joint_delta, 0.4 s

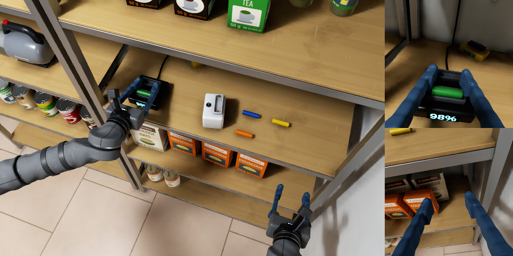R joints 46 55 -80 91 -3 -28 -87, 668 -301 778, 84 20 -50, 23 -97 0, 57. L joints 26 25 -43 99 -10 -73 -91, 695 217 892, 94 23 -26, 24 -97 0, 41. Camera 280 -268 1722, 39 30 -87, 55 -83 -4

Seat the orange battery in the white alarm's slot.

L500500500500500500500516
